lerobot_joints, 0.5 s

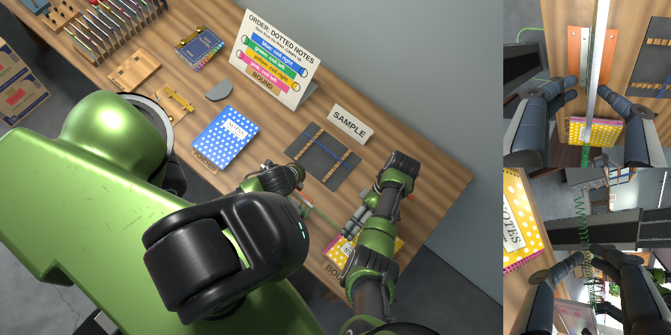R joints -14 24 52 6 -109 -164, 380 -100 168, -96 0 -28, -28 6 96, 8, tips 0 -14 145, 12 12 146, -12 12 146. L joints -25 -21 114 -17 -56 -152, 372 112 142, 0 -1 -100, 100 -4 0, 28, tips 0 23 145, 12 -22 147, -12 -22 146. Torso joints 826. Base. Camera 33 -53 1336, 26 23 -94, 65 -76 -1
{"right_j1.pos": -14.1, "right_j2.pos": 23.9, "right_j3.pos": 51.7, "right_j4.pos": 6.2, "right_j5.pos": -108.9, "right_j6.pos": -163.7, "right_grip.pos": 7, "right_thumb_x.pos": 0.0, "right_thumb_y.pos": -13.6, "right_thumb_z.pos": 145.2, "right_index_x.pos": 11.5, "right_index_y.pos": 11.6, "right_index_z.pos": 146.2, "right_middle_x.pos": -11.5, "right_middle_y.pos": 12.1, "right_middle_z.pos": 145.6, "left_j1.pos": -25.3, "left_j2.pos": -21.2, "left_j3.pos": 114.2, "left_j4.pos": -17.1, "left_j5.pos": -56.4, "left_j6.pos": -151.7, "left_grip.pos": 22, "left_thumb_x.pos": 0.0, "left_thumb_y.pos": 23.4, "left_thumb_z.pos": 145.0, "left_index_x.pos": 11.5, "left_index_y.pos": -21.9, "left_index_z.pos": 146.6, "left_middle_x.pos": -11.5, "left_middle_y.pos": -21.6, "left_middle_z.pos": 146.5, "t1.pos": 826.1, "forward.pos": 0.0, "left.pos": 0.0, "turn_left.pos": 0.0}

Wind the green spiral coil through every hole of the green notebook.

{"right_j1.pos": -13.9, "right_j2.pos": 23.5, "right_j3.pos": 52.5, "right_j4.pos": 6.0, "right_j5.pos": -109.2, "right_j6.pos": -163.9, "right_grip.pos": 0, "right_thumb_x.pos": 0.0, "right_thumb_y.pos": -7.7, "right_thumb_z.pos": 143.2, "right_index_x.pos": 11.5, "right_index_y.pos": 7.4, "right_index_z.pos": 144.6, "right_middle_x.pos": -11.5, "right_middle_y.pos": 8.1, "right_middle_z.pos": 144.6, "left_j1.pos": -45.4, "left_j2.pos": -13.2, "left_j3.pos": 111.4, "left_j4.pos": -31.4, "left_j5.pos": -66.0, "left_j6.pos": -129.2, "left_grip.pos": 22, "left_thumb_x.pos": 0.0, "left_thumb_y.pos": 23.8, "left_thumb_z.pos": 145.5, "left_index_x.pos": 11.5, "left_index_y.pos": -22.1, "left_index_z.pos": 146.5, "left_middle_x.pos": -11.5, "left_middle_y.pos": -21.4, "left_middle_z.pos": 146.6, "t1.pos": 826.1, "forward.pos": -0.1, "left.pos": 0.1, "turn_left.pos": 0.0}
